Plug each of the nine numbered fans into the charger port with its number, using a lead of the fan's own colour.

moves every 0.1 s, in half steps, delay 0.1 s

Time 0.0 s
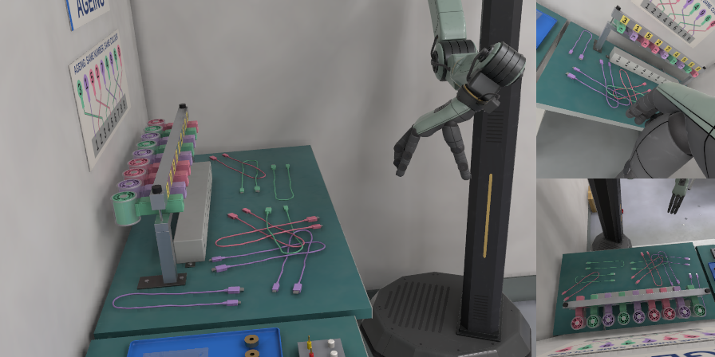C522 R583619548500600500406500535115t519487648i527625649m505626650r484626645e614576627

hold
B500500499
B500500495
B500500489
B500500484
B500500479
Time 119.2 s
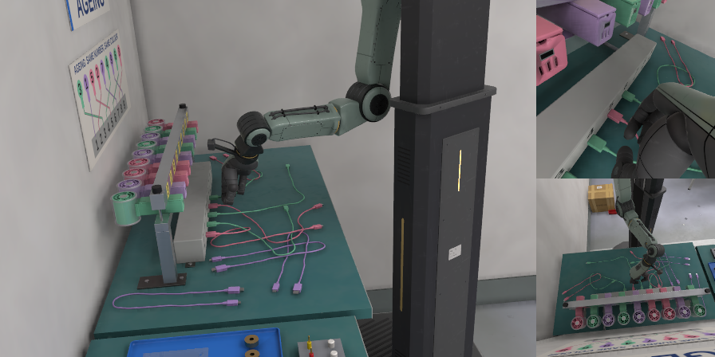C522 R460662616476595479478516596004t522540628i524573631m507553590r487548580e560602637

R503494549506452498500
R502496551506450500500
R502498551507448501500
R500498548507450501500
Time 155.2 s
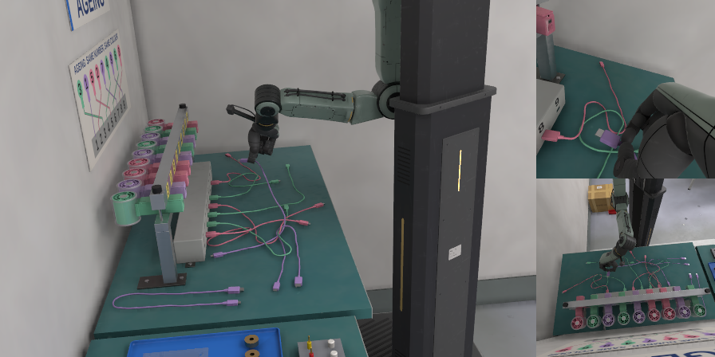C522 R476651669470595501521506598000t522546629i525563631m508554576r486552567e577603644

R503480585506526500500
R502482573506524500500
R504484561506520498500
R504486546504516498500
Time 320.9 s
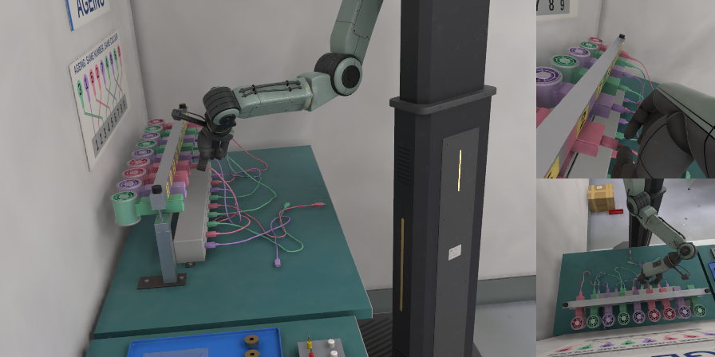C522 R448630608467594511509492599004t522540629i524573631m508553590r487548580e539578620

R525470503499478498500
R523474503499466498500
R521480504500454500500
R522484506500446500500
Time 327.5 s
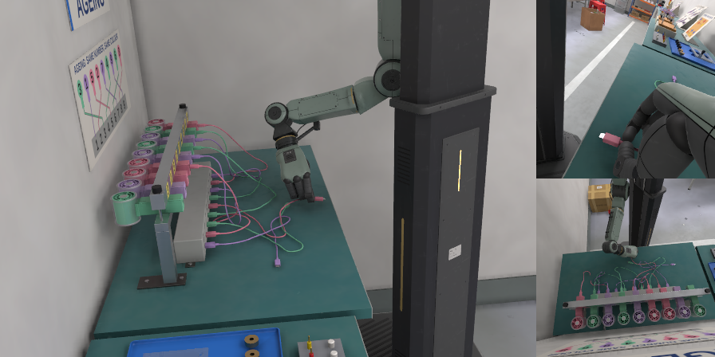C522 R518670629527596499498500400000t523546628i525565630m508553578r487551569e578587643

R493462494499516498500
R484454487498528496500
R472452479498540496500t500504498i501496498m500501499
R462450471498550496500t500505498i501495498r500500499
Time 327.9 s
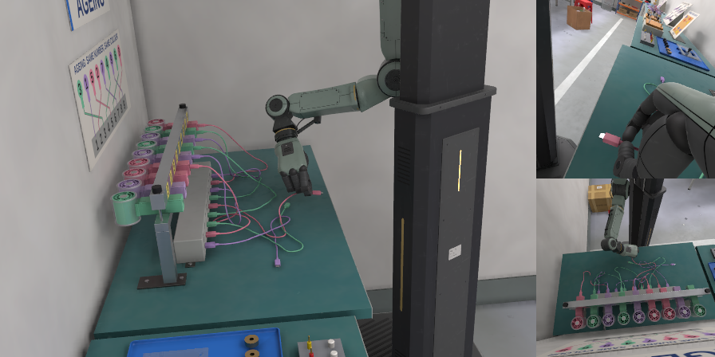C522 R516663627528596496486500401000t523547628i525565630m508553578r487551569e581587642

R452446464496558495500i501495497m500501498
R448446459496562495500t501506497i501494497
R444446459495566498500t501507496i501493496
R445452458495564498500
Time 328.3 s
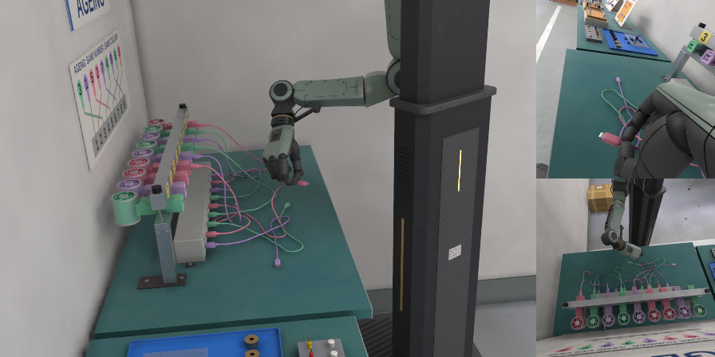C522 R506651619527595483446500416000t522547628i525565630m508554576r487551568e587587641

R448456459495562498500t501508496
R455462465494558500500
R459468470494554500500
R462472472496550500500
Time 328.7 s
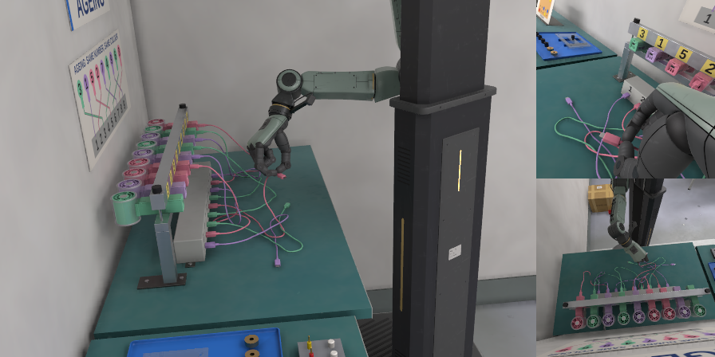C522 R495641610517593469414499449000t522547628i525565630m508554576r487551568e594585642

R466476475496546502500
R470480476496542502500
R473482477496540502500
R474484480497538503500
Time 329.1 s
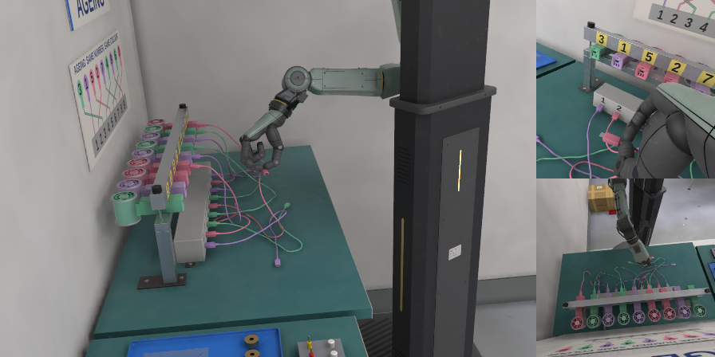C522 R487636604506592462402499482000t522547628i525565630m508554576r487551568e597585647

R475488482497538503500
R477488481496536502500
R478488483496536502500
R479490485497538503500
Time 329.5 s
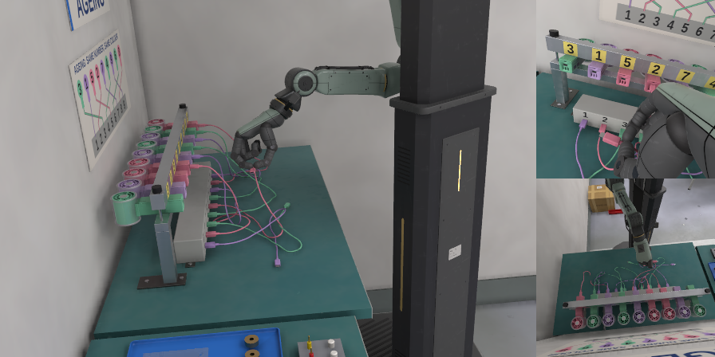C522 R481632599494591460401498510000t522547628i525565630m508554576r487551568e596585651

R480492483497538503500
R480494483496538502500
R479494485496540502500
R479494485497544503500
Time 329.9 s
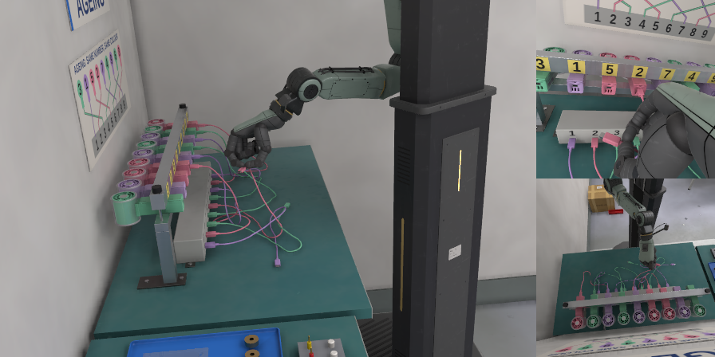C522 R476631596481590461408497538000t522547628i525565630m508554576r487551568e591586653

R478498483499548503500
R475500482497554503500
R473502483497560503500
R474506485497564503500
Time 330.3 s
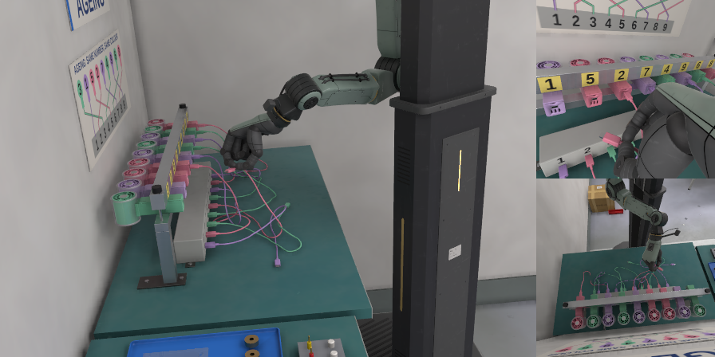C522 R470630593465588469428496569000t522547628i525565630m508554576r487551568e580587649

R475510487500564504500
R476514489500560504500
R475514491499554503500
R470514495501546502500
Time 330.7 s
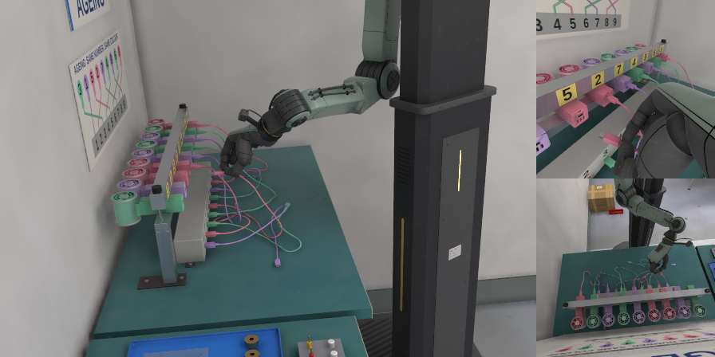C522 R464631591450586487467495594000t522547628i525565630m508554576r487551568e564587633

R464510498501536502500
R464508498500522500500
R469504498499512498500
R482500499t501506497
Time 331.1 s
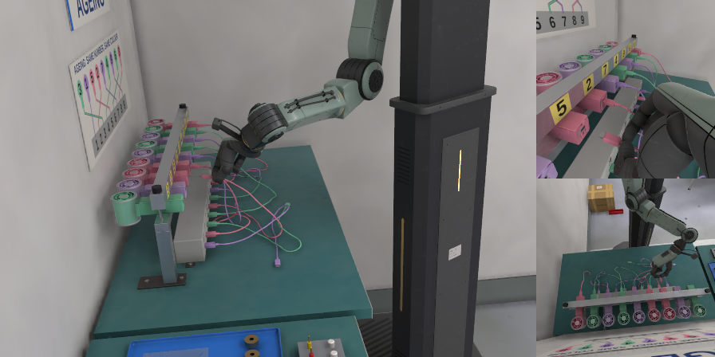C522 R456634590447585501494494600000t522547628i525565630m508554576r487551568e552583621

Ri501494497
R501500502t501503499i501496498
Rm500500501
Rr500500501
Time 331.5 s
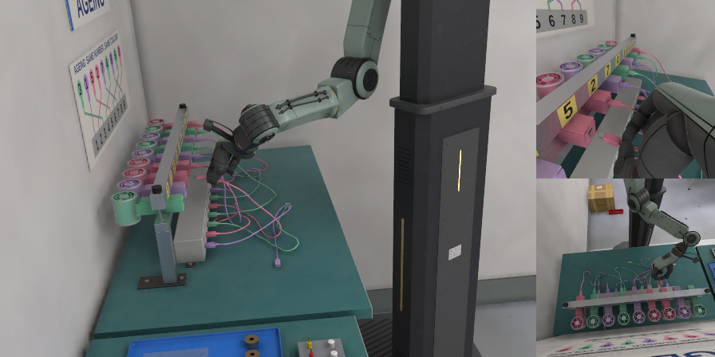C522 R454634590447585502496495600000t522547628i525565630m508554576r487551568e549581619

Rm500499501
R497498499503500492500
R493492499506500482500
R488488498507500475500t500504498
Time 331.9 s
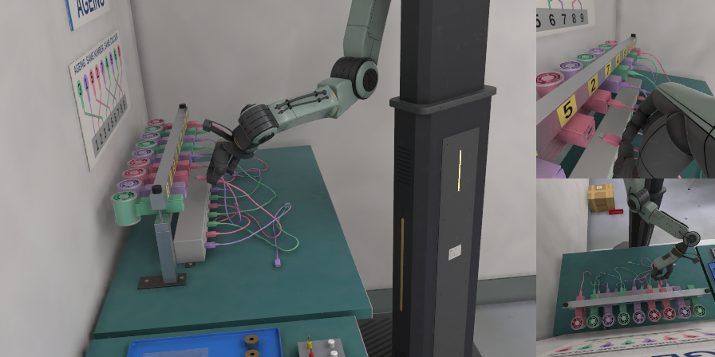C522 R454634590450586503496494600000t523547628i525565630m508554577r487551569e549581618

R488488498508502473500m500500501
R488492498507502480500
R491496499t500503499
R492498501
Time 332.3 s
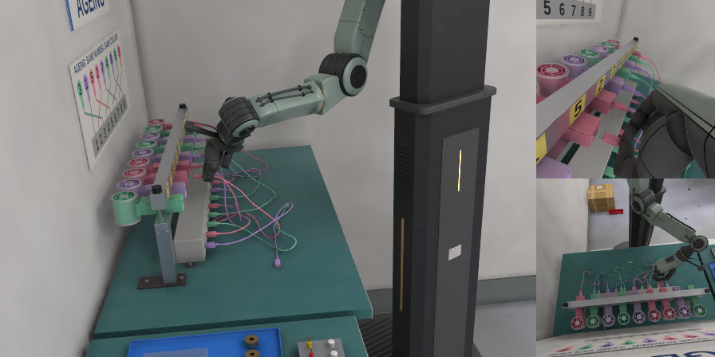C522 R452632590465593509495489599000t523547628i525565631m508553578r487551569e541577613

R491498499
R491500499
R488500498
R486500497502500499500
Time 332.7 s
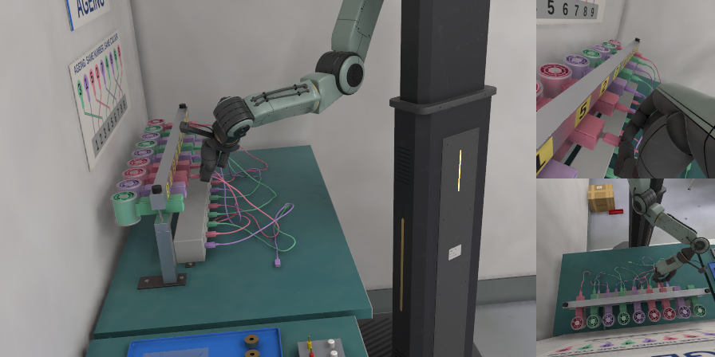C522 R451632590466594509495489599000t522547629i525565631m508553578r487551569e539576612

R485498495506500500500t502504498m500500499
R482498493510500502500t502505498i501495497r500500499
R479500491512498503500t502506497i501494496m500501498
R479500491512498502500i501493496
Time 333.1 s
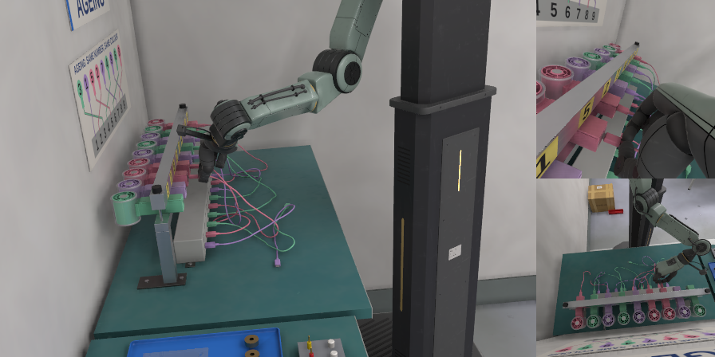C522 R449632590466593513496484599000t522547628i525566631m508553577r487551569e537574610

R484500494509500501500t501507497i501492496
R490498496500500500500t501507496
R496500500491498499500
R499500503487498499500
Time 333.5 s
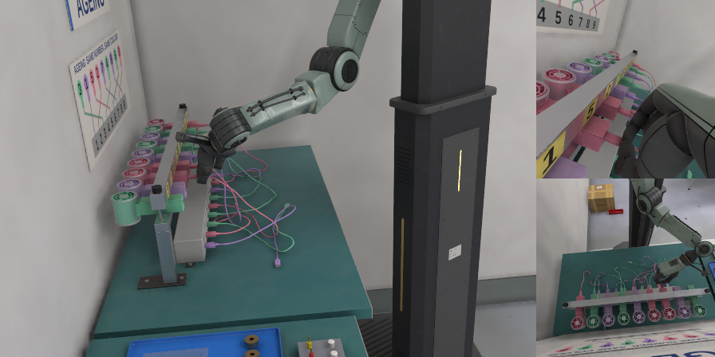C522 R449632590465592519496479598000t522548628i525566631m508554576r487551568e535573607

R502500504488500498500
R503500501493500499500
Rt501506497i501493497
Rt500504498i501496498r499501499
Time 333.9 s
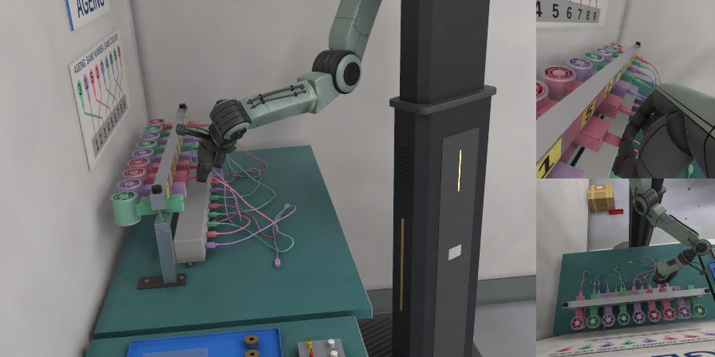C522 R449632590466593511495486599000t522547628i525566630m508554576r487551568e538575611

R503500501t500505498i501495498
Rt500503498i500497498
Rt500501499i500499499r500499500
Rt500500499i500501500r501499501
Rt500499500
Ri500501500
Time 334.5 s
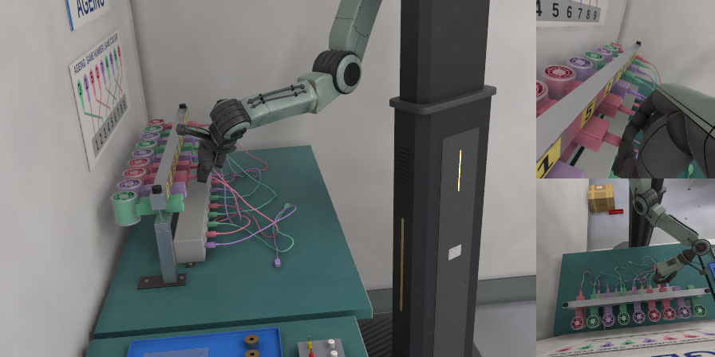C522 R449632590466593511495487599000t523547628i525566630m508554576r486551567e538575611

Rt500498500i500501500
Rt500496500i500504500m500499504r500499503
Rt500494500i499506500m500498508r500499506
Rm500498509r500499506
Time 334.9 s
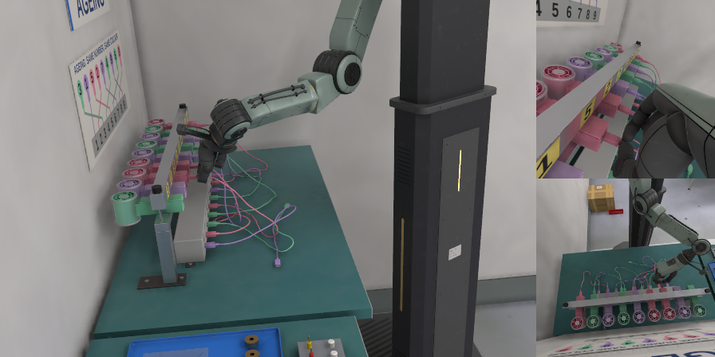C522 R449632590466593511495487599000t522544628i525568631m508554578r487551569e538575611

Rm500499508r500499507
Rm500500503r500499506
R502494499m500500503r500499505
R504486500m500500503
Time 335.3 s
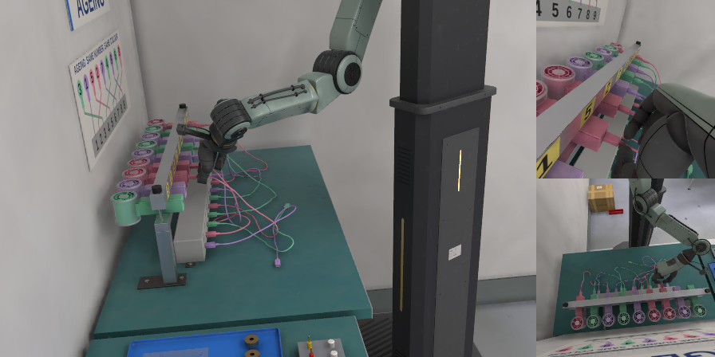C522 R449632590466593511495487599003t522540628i524573631m508552586r487549578e538575611

R513480501500496500500
R525474503500488500500m500501502
R535478505500478500500
R542488506498466501500
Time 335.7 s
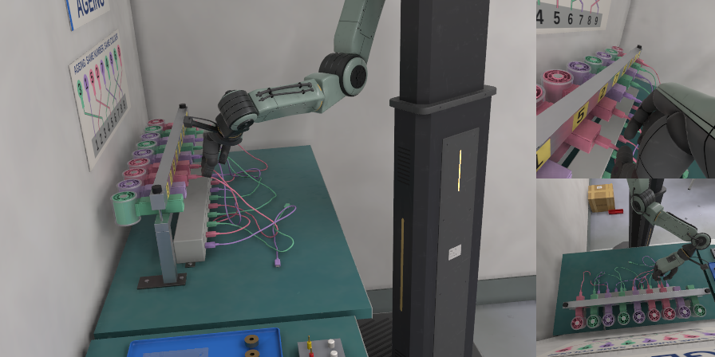C522 R453627590465593508488487598003t522540628i524573631m508552589r487549580e542578613

R546498507497456499500
R553506508499448498500
R557514511500444500500
R559518510500442500500
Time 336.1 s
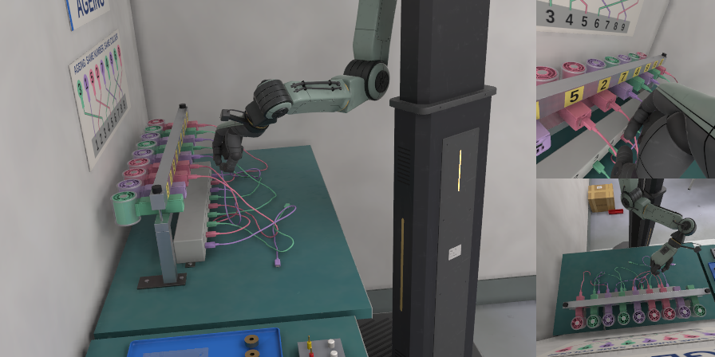C522 R464627591466594495455488589004t522540628i524573631m508553590r487549580e558585627

R559520510499440498500
R559524512497438499500
R558526515497436499500
R556526515498436496500
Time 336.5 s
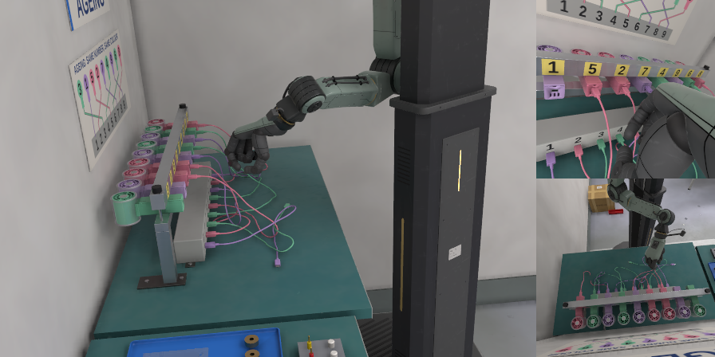C522 R477632593473594481420489559004t522540628i524573631m508553590r487549580e577587647

R549524514499440498500
R539520510497450499500
R534518508497456499500
R528518510497460499500
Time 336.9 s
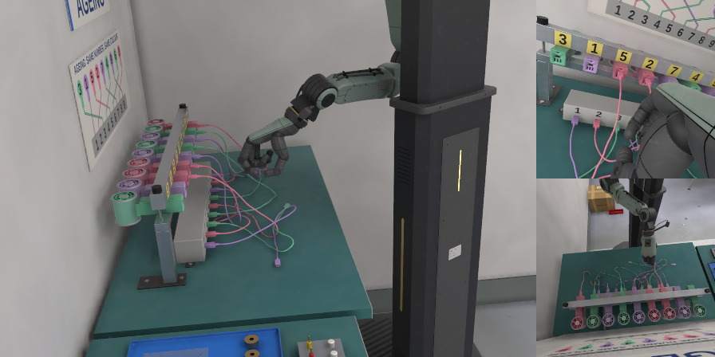C522 R487636595485595472403491521004t522540628i524573631m508553590r487549580e594584659

R524516510499464498500
R521516509500468500500
R521514509500468500500
R521514509499468498500
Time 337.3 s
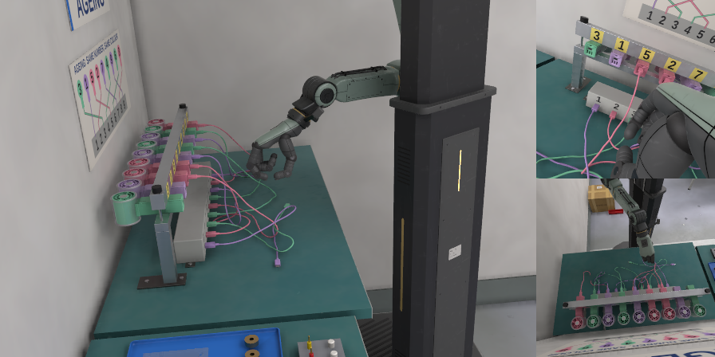C522 R493640597494595469401492494004t522540628i524573631m508553590r487549580e603582658

R519514509499468498500
R517514510499466498500
R516514508500466500500
R516516508502464499500
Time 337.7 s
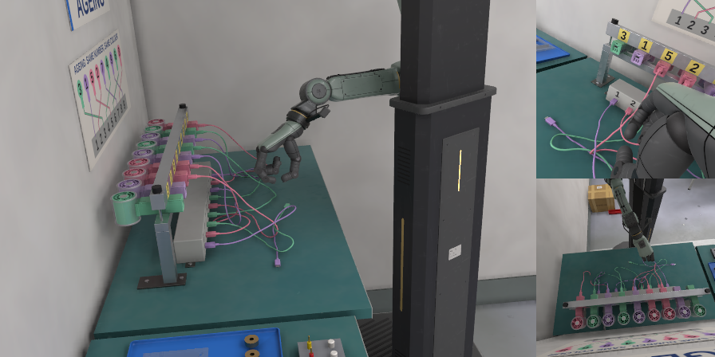C522 R497643599502595468405492470004t522540628i524573631m508553590r487549580e606582653

R518518512501460497500
R518518512501456497500
R519520514502450499500
R520522517502442499500
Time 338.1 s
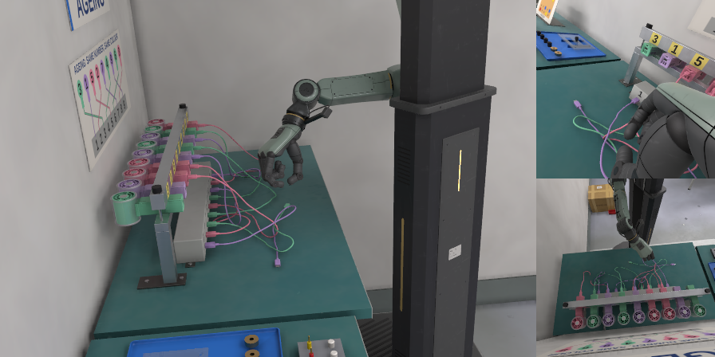C522 R502647601512595472419493442004t522540628i524573631m508553590r487549580e603583647

R519524518501436497500
R517524519503436497500
R513524521504436498500
R509524522504436498500
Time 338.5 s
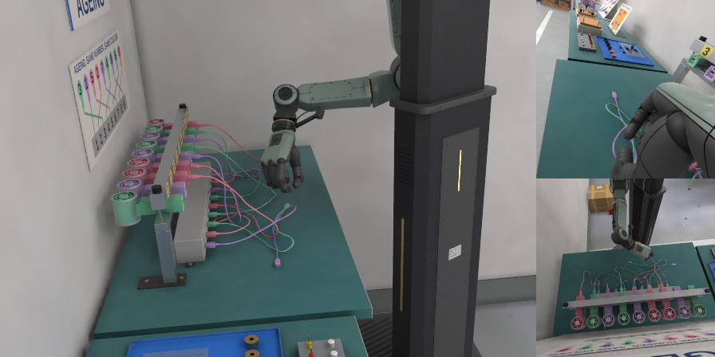C522 R507652606523596481454494411004t522540628i524573631m508553590r487549580e590586643

R507524521504436498500
R504522520504436498500
R499522522506436500500
R497522523504436500500
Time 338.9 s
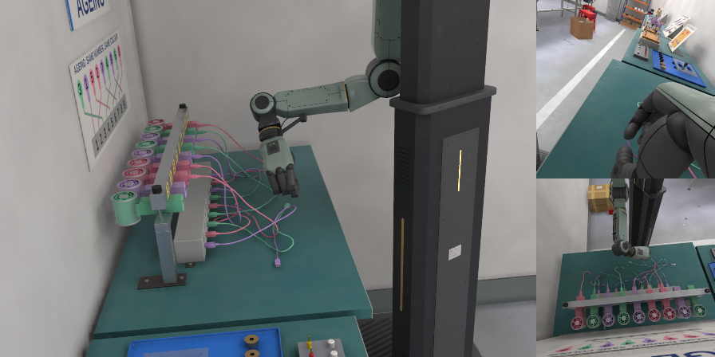C522 R508657611528596495500495400004t522540628i524573631m508553590r487549580e573588644

R494520522504436498500
R490520524504436500500
R488518523504436500500
R486518523503436501500
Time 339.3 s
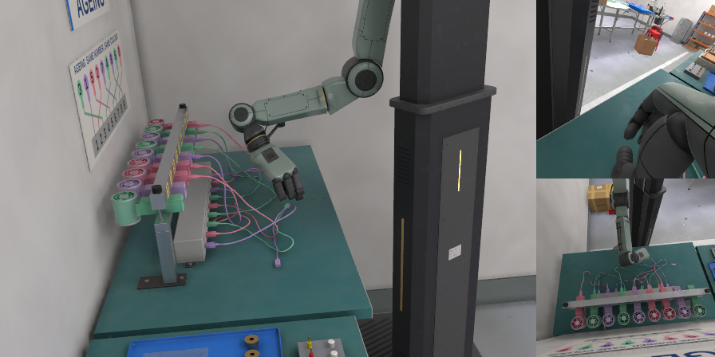C522 R506662617525596510547497412004t522540628i524573631m508553590r487549580e557586642

R483516522503436503500
R483516520503438503500
R482514519503444501500
R485512515501450502500
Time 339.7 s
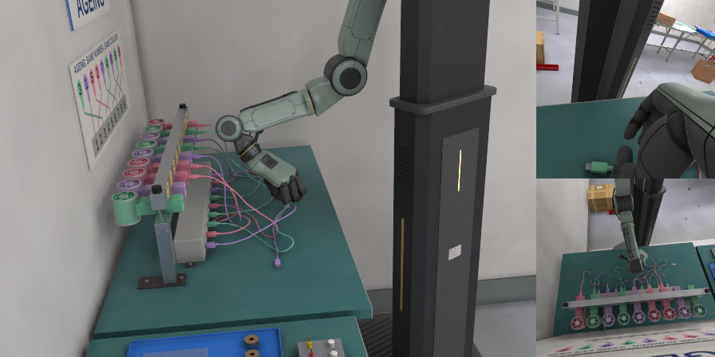C522 R502666622516596521582499443004t522540628i524573631m508553590r487549580e545583639

R487514510501458502500
R492516508503468501500
R495510504501482502500
R500504500501494502500
